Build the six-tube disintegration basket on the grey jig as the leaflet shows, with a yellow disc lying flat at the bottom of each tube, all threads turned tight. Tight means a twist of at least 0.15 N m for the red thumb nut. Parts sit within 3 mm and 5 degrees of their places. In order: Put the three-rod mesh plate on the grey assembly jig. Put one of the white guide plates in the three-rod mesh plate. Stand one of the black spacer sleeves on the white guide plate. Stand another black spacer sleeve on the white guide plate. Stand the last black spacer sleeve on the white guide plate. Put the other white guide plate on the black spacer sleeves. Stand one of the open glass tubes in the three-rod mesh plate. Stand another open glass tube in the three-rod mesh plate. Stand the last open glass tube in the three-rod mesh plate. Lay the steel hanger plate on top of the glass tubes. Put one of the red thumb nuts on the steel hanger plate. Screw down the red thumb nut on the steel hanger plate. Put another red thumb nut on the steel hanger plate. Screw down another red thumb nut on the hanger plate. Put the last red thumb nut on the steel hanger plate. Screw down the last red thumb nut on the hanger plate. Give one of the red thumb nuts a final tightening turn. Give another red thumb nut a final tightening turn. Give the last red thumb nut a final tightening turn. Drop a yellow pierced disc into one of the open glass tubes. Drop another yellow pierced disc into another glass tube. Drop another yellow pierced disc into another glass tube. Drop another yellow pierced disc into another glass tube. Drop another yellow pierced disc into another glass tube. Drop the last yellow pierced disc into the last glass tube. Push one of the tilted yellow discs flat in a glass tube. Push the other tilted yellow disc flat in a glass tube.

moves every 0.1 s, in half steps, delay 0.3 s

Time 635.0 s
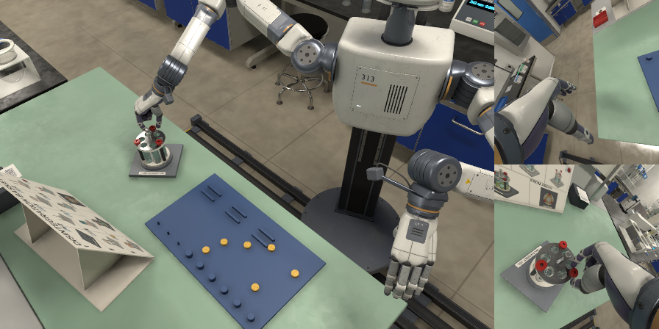C548 R408723497500600501401500487008t506531625i526564625m507544569r490541563l478541556e478639560 L564697350500600500537500593096t515512623i521394624m504394625r487393622l472396602e649683380

Rt510511498i494488496
Rt510507499i495492497
Rt510507499i495492497
Rt511508498i495492496
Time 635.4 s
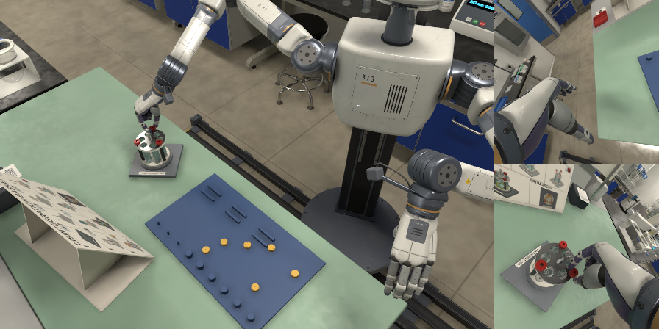C548 R408723497500600501401500487000t504538624i527557625m507544569r490541563l478541556e478639560 L564697350500600500537500593096t515512623i521394624m504394625r487393622l472396602e649683380

Rt511509497i495491496
Rt512510497i495491496
Rt512511496i495490496
Ri496489496
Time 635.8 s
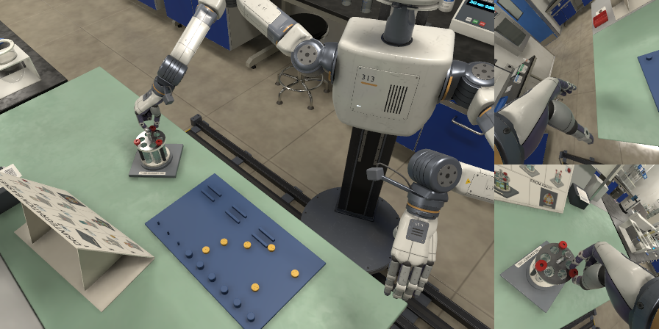C548 R408723497500600501401500487001t507536625i524559625m507544569r490541563l478541556e478639560 L564697350500600500537500593096t515512623i521394624m504394625r487393622l472396602e649683380

Rt510513496
Ri499487496
Rt503498500i498502500
Rt501495500i499505500
